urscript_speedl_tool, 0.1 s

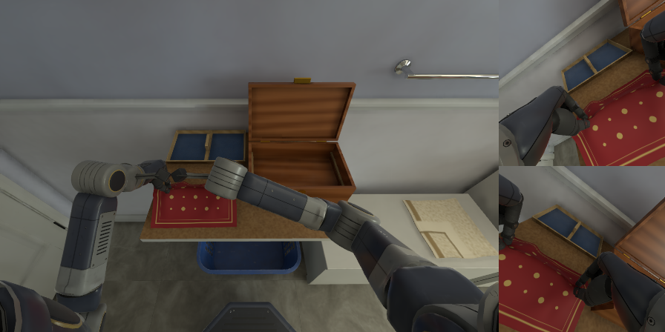R -80 523 354, -10 99 2, 0 -2 100, 0, tips 15 33 125, 17 47 124, 6 45 63, -10 43 56, -22 42 51. L -249 522 354, 10 99 2, 0 2 -100, 0, tips 15 -37 126, 17 -49 125, 6 -45 63, -10 -43 56, -22 -42 51. Base. Head 0 50. Camera 597, 0 77 64, 100 0 0

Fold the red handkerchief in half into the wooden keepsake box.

speedl(in_tool([0.014, -0.005, -0.148, -0.20, 0.00, -0.02]), a=5) # right
rq_move(255) # right
set_thumb([0.000, 0.000, 0.000]) # right
set_index([0.000, 0.000, 0.000]) # right
set_middle([0.000, 0.000, 0.000]) # right
set_ring([0.000, 0.000, 0.000]) # right
set_little([0.000, 0.000, 0.000]) # right
speedl(in_tool([0.016, 0.004, -0.143, 0.15, 0.00, 0.01]), a=5) # left
rq_move(255) # left
set_thumb([0.000, 0.000, 0.000]) # left
set_index([0.000, 0.000, 0.000]) # left
set_middle([0.000, 0.000, 0.000]) # left
set_ring([0.000, 0.000, 0.000]) # left
set_little([0.000, 0.000, 0.000]) # left
set_base([0.000, 0.000, 0.00])
set_head([0.00, 0.00])
